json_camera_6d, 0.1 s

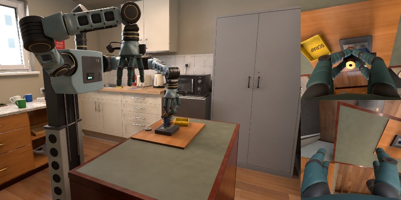R -66 -69 699, 1 98 18, 27 -17 95, 112, tips 19 -66 131, 19 66 131, -19 66 131, -19 -66 131. L 123 67 1129, 1 98 18, -60 15 -79, 0, tips 19 9 128, 19 -6 127, -19 -17 131, -19 16 131. Base. Camera 1253, -1 -98 -18
{"right": {"position": [-0.066, -0.069, 0.699], "rotation": [-0.962, -0.038, 0.270, 0.273, -0.174, 0.946], "gripper": 0.112, "thumb": [0.019, -0.066, 0.131], "index": [0.019, 0.066, 0.131], "middle": [-0.019, 0.066, 0.131], "ring": [-0.019, -0.066, 0.131]}, "left": {"position": [0.123, 0.067, 1.129], "rotation": [0.801, 0.097, -0.591, -0.599, 0.151, -0.787], "gripper": 0.000, "thumb": [0.019, 0.009, 0.128], "index": [0.019, -0.006, 0.127], "middle": [-0.019, -0.017, 0.131], "ring": [-0.019, 0.016, 0.131]}, "base": [0.000, 0.000, 0.000]}

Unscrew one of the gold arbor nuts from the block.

{"right": {"position": [-0.066, -0.069, 0.700], "rotation": [-0.962, -0.038, 0.270, 0.273, -0.174, 0.946], "gripper": 0.112, "thumb": [0.019, -0.066, 0.131], "index": [0.019, 0.066, 0.131], "middle": [-0.019, 0.066, 0.131], "ring": [-0.019, -0.066, 0.131]}, "left": {"position": [0.127, 0.065, 1.137], "rotation": [0.987, 0.019, -0.160, -0.161, 0.180, -0.970], "gripper": 0.000, "thumb": [0.019, -0.006, 0.120], "index": [0.019, 0.016, 0.112], "middle": [-0.019, 0.016, 0.111], "ring": [-0.019, -0.019, 0.110]}, "base": [0.000, 0.000, 0.000]}
